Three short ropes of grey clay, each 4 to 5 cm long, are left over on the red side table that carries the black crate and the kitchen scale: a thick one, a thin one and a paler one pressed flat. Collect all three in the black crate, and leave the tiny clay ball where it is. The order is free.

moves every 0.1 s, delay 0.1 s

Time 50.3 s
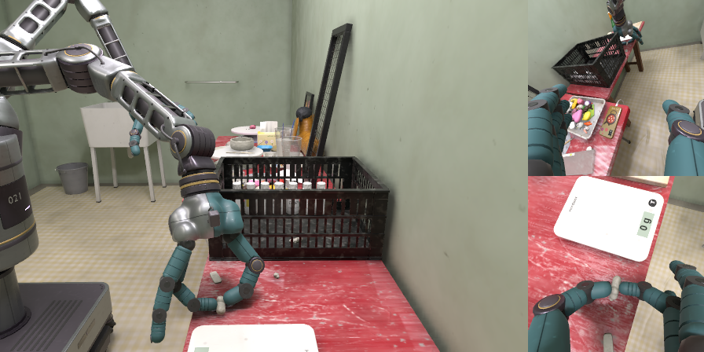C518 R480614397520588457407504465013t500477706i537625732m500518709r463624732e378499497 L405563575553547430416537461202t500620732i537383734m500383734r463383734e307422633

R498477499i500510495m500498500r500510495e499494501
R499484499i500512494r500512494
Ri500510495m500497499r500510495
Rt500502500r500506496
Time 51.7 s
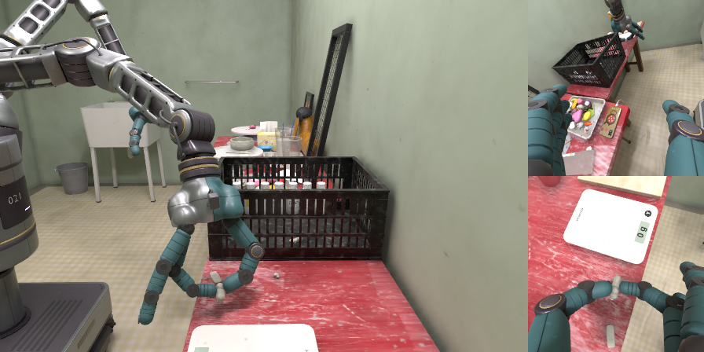C518 R480608397520588457407504465012t500478707i537641723m500518711r463642723e377496498 L405563575553547430416537461202t500620732i537383734m500383734r463383734e307422633

R501476503501495502500
R502463507501492503500m500496498
R502458510501490504500t500502499i500498501r500497501
R505454516501487504500i500494503m500495498r500494503e495474500
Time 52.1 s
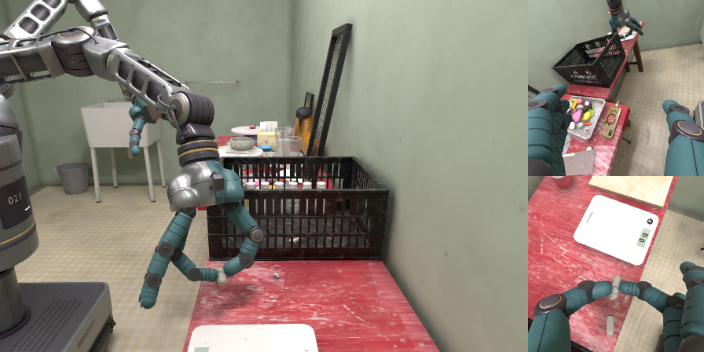C518 R481595400521589459411500455012t500478707i537641724m500518711r463641724e376486498 L405563575553547430416537461202t500620732i537383734m500383734r463383734e307422633

R506452520501485505500t500503499i500490505m500494498r500491505
R507453524501483506500i500489506m500494497r500490505
R507457525500482506500t500504498i500491505m500493496r500491505
R508463526500482505500i500494503r500493503
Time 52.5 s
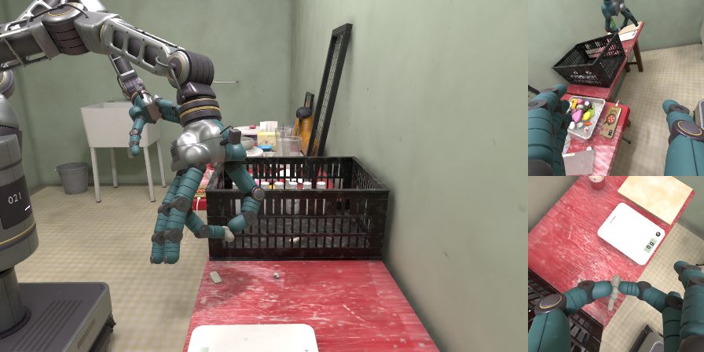C518 R484576410524591465425494434011t500478707i537629730m500517711r463630730e371472499 L405563575553547429416537461202t500620732i537383734m500383734r463383734e307422633

R508468528500482505500i500496502r500495502
R509471528500482505500i500497501
R508475529500482505500
R508478529500482504500r500499501
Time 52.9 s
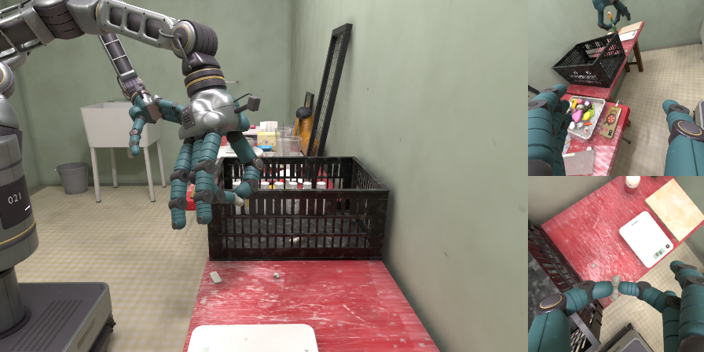C518 R488565422526592470446488416010t500479707i537625732m500517710r463625732e368463499 L405563575553547430416537461202t500620732i537383734m500383734r463383734e307422633

R507481530500482504500e496493501
R507484530499482504500
R507487530499482504500
R508489531499481504500
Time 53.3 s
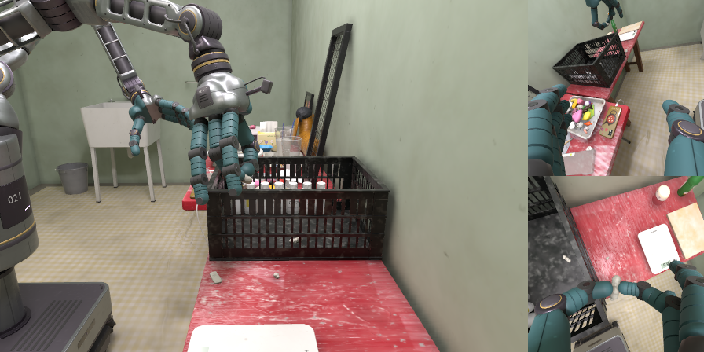C518 R491558436528593476472484405010t500479707i537624732m500517710r463624732e365459501 L405563575553547430416537461202t500620732i537383734m500383734r463383734e307422633

R508490531499481504500
R507493531499482503500
R507495531499482503500
R507496531499482503500
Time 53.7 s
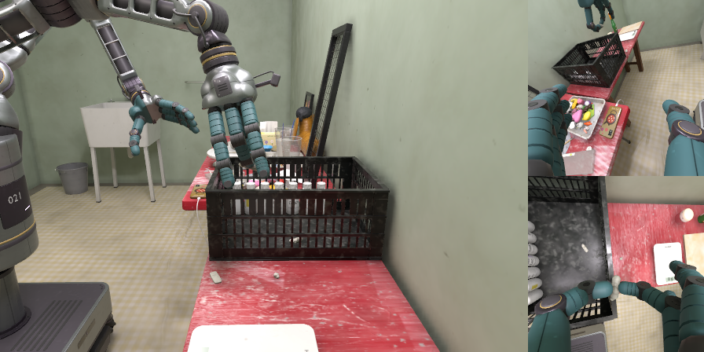C518 R495556450529594481500480402010t500479707i537624732m500517710r463624732e364457501 L405563575553547430416537461202t500620732i537383734m500383734r463383734e307422633

R507497531499482503500
R507499530499482503500e505509499
R507500530499481503500
R507502529499481503500
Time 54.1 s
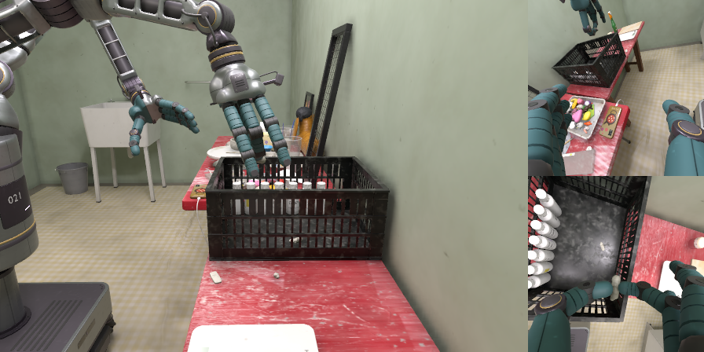C518 R498556463529595486528477407009t500479707i537624732m500517710r463624732e365458502 L405563575553547430416537461202t500620732i537383734m500383734r463383734e307422633

R507504529499482503500m500494497
R507506528499482503500
R507508528500481503500
R507510526501481502500
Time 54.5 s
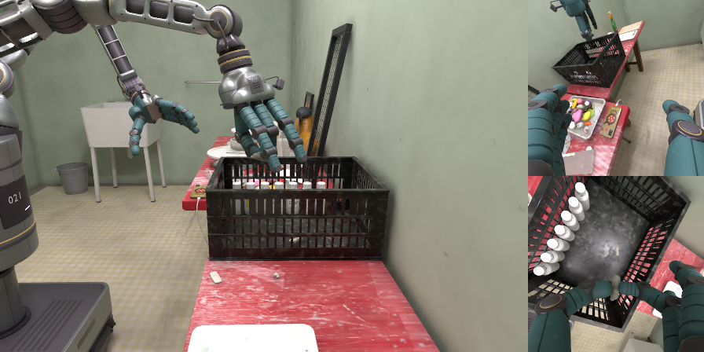C518 R501559476527596491553477419009t500479707i537624732m500516710r463624732e367462500 L405563575553547430416537461202t500620732i537383734m500383734r463383734e307422633

R506513523501482502500t500503499
R506517522501482502500
R506521520502481502500
R506528515503481502500
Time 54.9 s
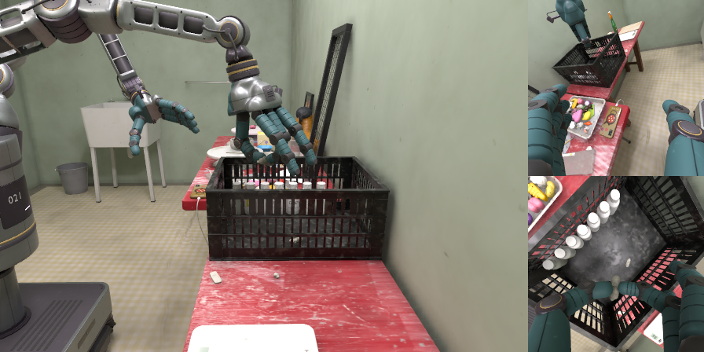C518 R504566486525597498575480437009t500479707i537624732m500516710r463624732e371470496 L405563575553547430416537461202t500620732i537383734m500383734r463383734e307422633

R505535509505482502500m500495498
R503544500507484502500
R501549493508486501500
R499550488508489500500t500502500i500501500r500501499e513539474
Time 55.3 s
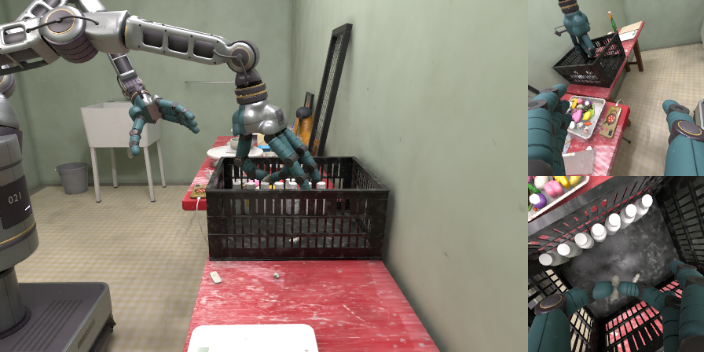C518 R506584488520598510589486456009t500479707i537624732m500516710r463624732e378484486 L405563575553547430416537461202t500620732i537383734m500383734r463383734e307422633

R497546487507491500500i500503499m500496498r500503498e508535476
R496541487506493499500i500505498r500506497e507529478
R496536488505495498500i500507497r500508496
R496532490504497499500i500509495m500497499r500510495
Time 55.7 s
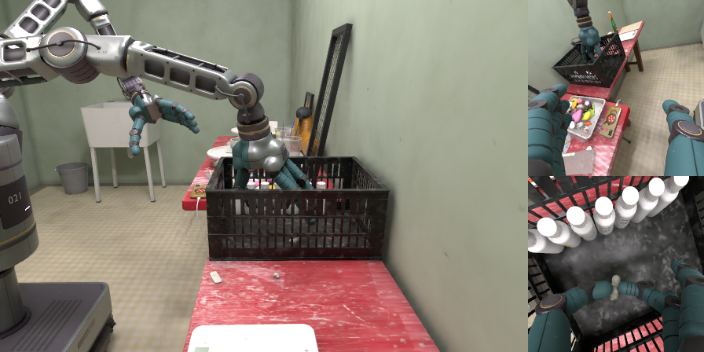C518 R505602484518596520594490466009t500479707i537630730m500516710r463629730e380495478 L405563575553547430416537461202t500620732i537383734m500383734r463383734e307422633

R496528492502498499500t500501500i500511494r500511494
R497523494501499499500i500511494m500498499r500511494
R498519497501499499500i500511494r500511494
R498515498i500510494r500510494
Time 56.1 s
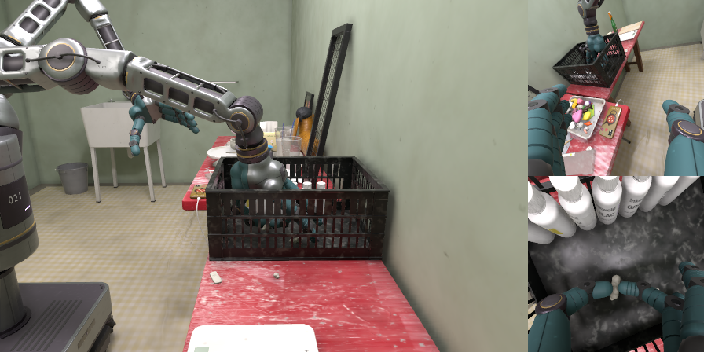C518 R505613482518596523595490469010t500479708i537643723m500517711r463643722e381501474 L405563575553547430416537461202t500620732i537383734m500383734r463383734e307422633

R498511499i500508494m500498499r500508495
R498504499t500498500i500508494m500502500r500507495
Rt500493501i500512491m500508500r500511491
R498503499t500490502i500513490m500511500r500513489
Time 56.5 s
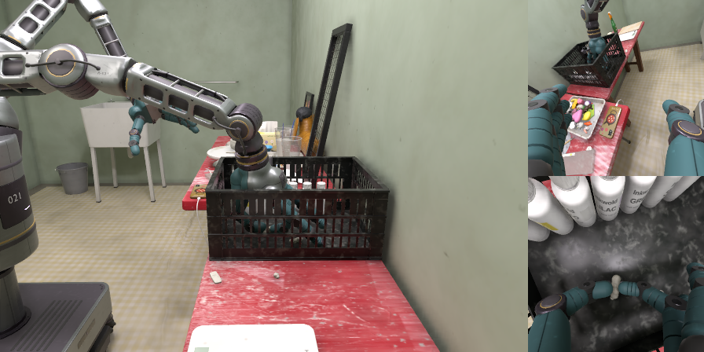C518 R505616482518596523595490469012t500478706i537655714m500519710r463654715e382503474 L405563575553547430416537461202t500620732i537383734m500383734r463383734e307422633

Rt500489502i500509492m500510500
Rt500489503
Rt500490503i500502498
Rt500491503i500506495r500501499
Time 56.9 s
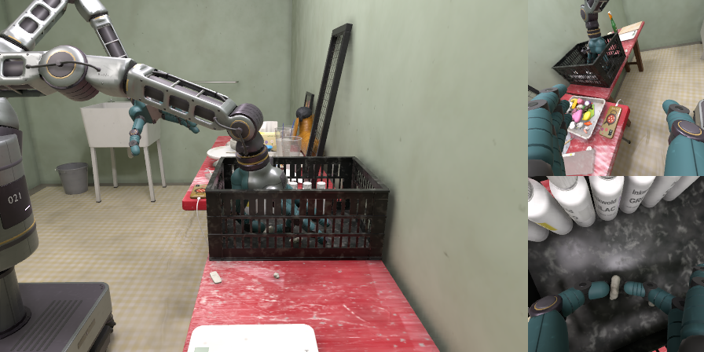C518 R505616482518596523595490469030t500471706i537659711m500529710r463663707e382504474 L405563575553547430416537461202t500620732i537383734m500383734r463383734e307422633

hold
Rt500493504i500503497
hold
hold
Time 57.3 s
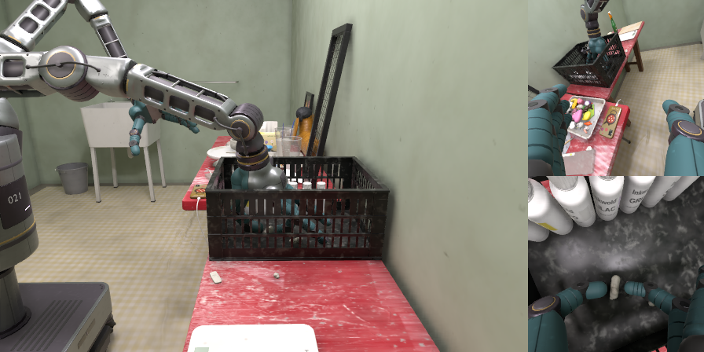C518 R505616482518596523595490469033t500468706i537664707m500529710r463664706e382504473 L405563575553547430416537461202t500620732i537383734m500383734r463383734e307422633

R497494499t500495504
R497484500
R499470503499502499500t500498503
R500458505498504500500t500503499
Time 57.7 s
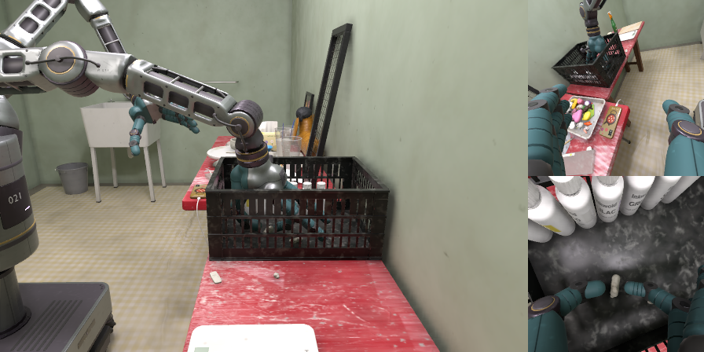C518 R505610482518596523594490468037t500463710i537664707m500529710r463664706e381498475 L405563575553547430416537461202t500620732i537383734m500383734r463383734e307422633

R501450510497505501500t500505498
R501446511496507501500
R501443513496508500500e495480520
R498442512496509500500
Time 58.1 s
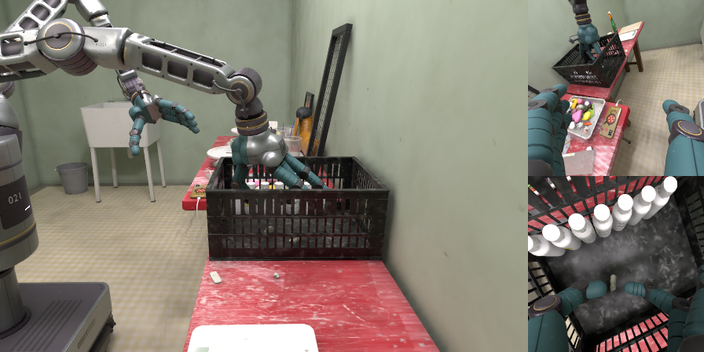C518 R506589487520596517590488459033t500468708i537664707m500529710r463664706e378484482 L405563575553547429416537461202t500620732i537383734m500383734r463383734e307422633

R495444507496512500500
R493446500497515500500
R491453491499517500500
R490463484500518501500t500502499m500498500
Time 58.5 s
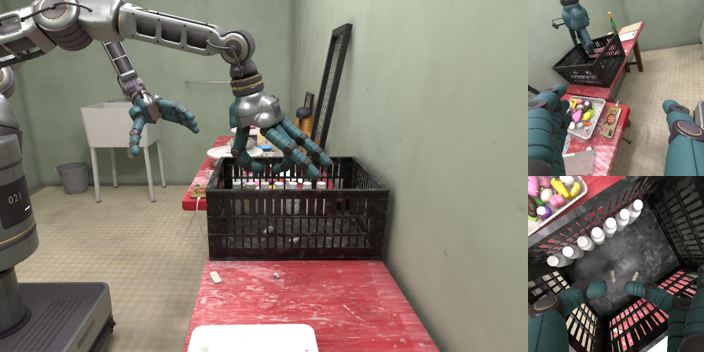C518 R504567487524597509579486441033t500468708i537664707m500529710r463664706e372469491 L405563575553547429416537461202t500620732i537383734m500383734r463383734e307422633

R490473478502519502500t500500499i500499501m500498499r500499501
R490479475503519502500t500502498i500493506m500496498r500495505
R489484471503518502500t500499500i500500499m500499500r500501500
R489487472504518502500t500501500i500499501m500498500r500498502e499497495
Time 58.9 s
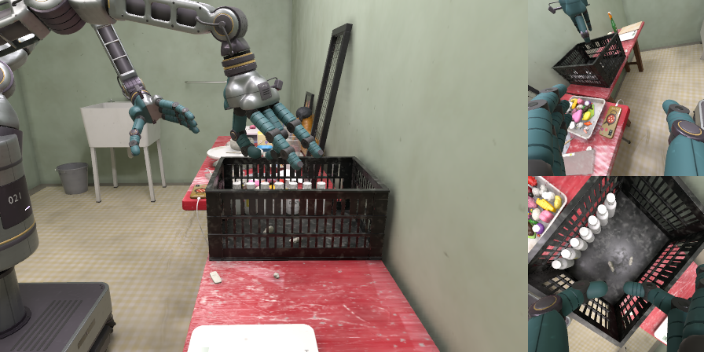C518 R500559478524597506560490421028t500469707i537660710m500526709r463662708e369461490 L405563575553547430416537461202t500620732i537383734m500383734r463383734e307422633

R489489471504518502500t500501501i500504496m500501502r500502498
R489492471504518502500t500501500i500501499m500499500r500499500
R489494469504518502500t500501500i500502499m500501500r500502498
R489496468504518502500m500501500
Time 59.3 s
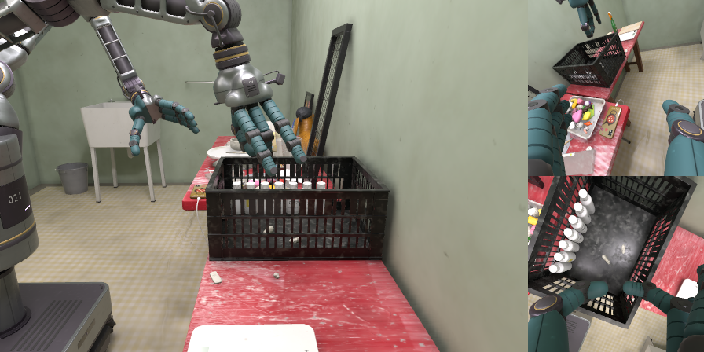C518 R496555465523597506536497407028t500470708i537664707m500526710r463662708e368457488 L405563575553547430416537461202t500620732i537383734m500383734r463383734e307422633

R489498469505518503500
R489500470505518503500
R490500469504518503500
R489501469504518503500
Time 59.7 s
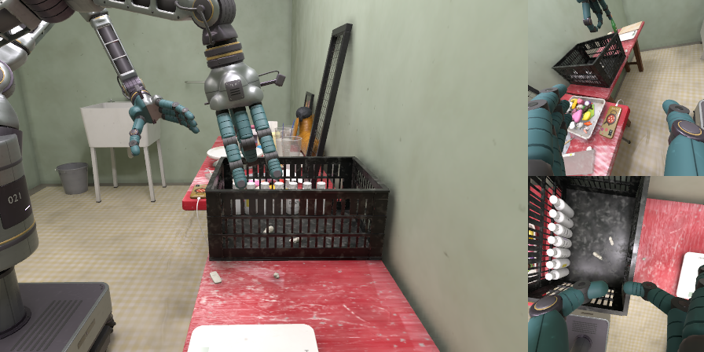C518 R492556453521598506509505401029t500470708i537664706m500527710r463664706e368456482 L405563575553547430416537461202t500620732i537383734m500383734r463383734e307422633

R489503469504518503500
R489505470504517503500e506511487
R489507471504517503500
R489508472504518503500
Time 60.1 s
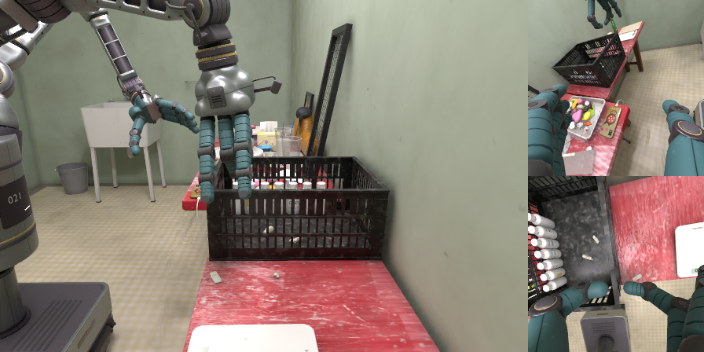C518 R488558440518598507482511402029t500470708i537664706m500527710r463664706e370458477 L405563575553547430416537461202t500620732i537383734m500383734r463383734e307422633

R489509473504518503500
R489511473504518503500
R489514475503518504500
R488516476503518504500
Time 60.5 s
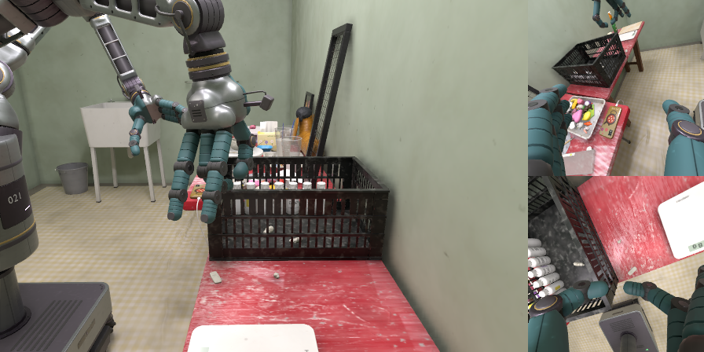C518 R484564429515598509455515412029t500470708i537664707m500527710r463664706e371461471 L405563575553547430416537461202t500620732i537383734m500383734r463383734e307422633

R489519479502518504500
R488523481502518504500
R488529486501518504500e509522499
R488533490500518505500e509525503
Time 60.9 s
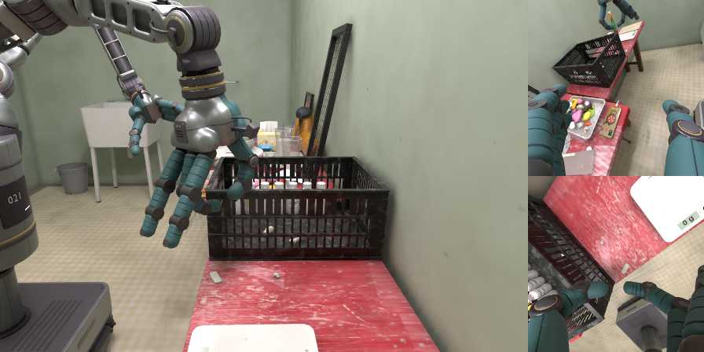C518 R479574421511599508432514428029t500470708i537664707m500527710r463664706e374467468 L405563575553547430416537461202t500620732i537383734m500383734r463383734e307422633

R489540497499517505500e510528507
R489544501498516504500e510527511
R490545507498514504500
R492541509497512503500
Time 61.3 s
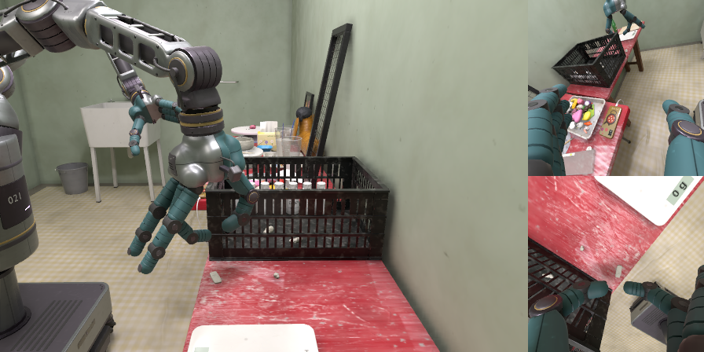C518 R475592421506600506416508447029t500470708i537664707m500527710r463664706e377477472 L405563575553547430416537461202t500620732i537383734m500383734r463383734e307422633

R494535509497509502500
R495530508498506501500
R496522505498504501500
R498516503499503501500
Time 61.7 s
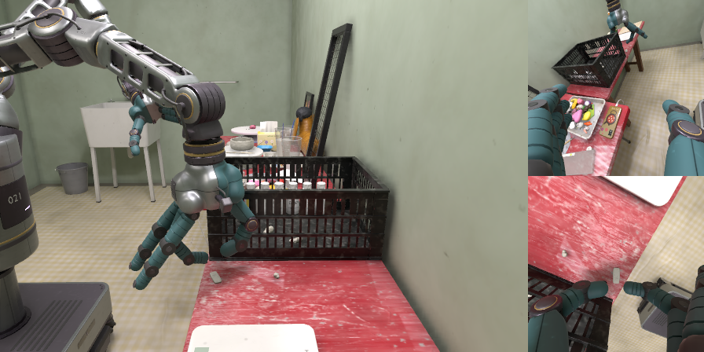C518 R473606424503600502410504456029t500470708i537664707m500527710r463664706e379483476 L405563575553547430416537461202t500620732i537383734m500383734r463383734e307422633

R499508502
hold
R499498499500500499500
hold
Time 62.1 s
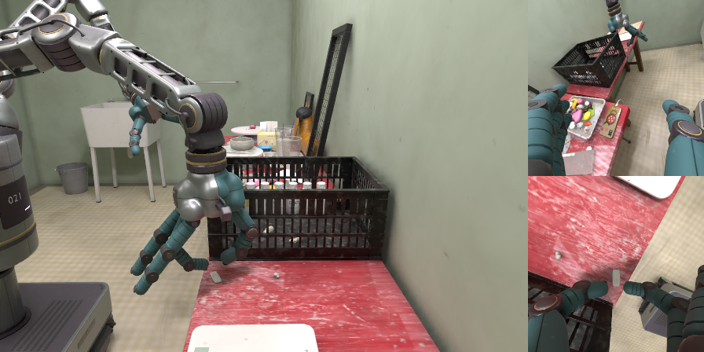C518 R473609425503600501410503457029t500470708i537664707m500527710r463664706e379485477 L405563575553547430416537461202t500620732i537383734m500383734r463383734e307422633

hold
R499503500501500501500
R499508501503500502500
R499513500504500503500
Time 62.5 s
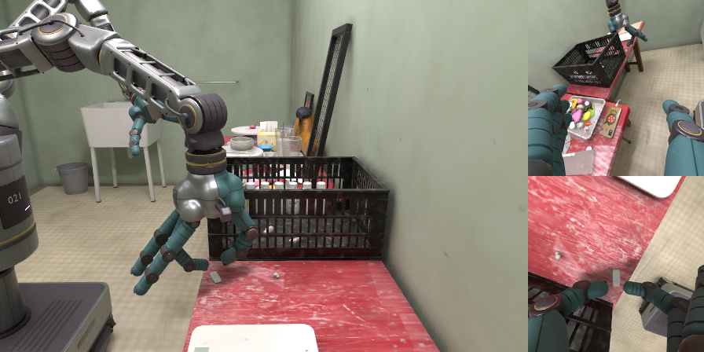C518 R473610425501600503409503458029t500470708i537664707m500527710r463664706e379487475 L405563575553547430416537461202t500620732i537383734m500383734r463383734e307422633

R499514500504500502500
R499513500503500501500
R499511500e504518492
R499508500
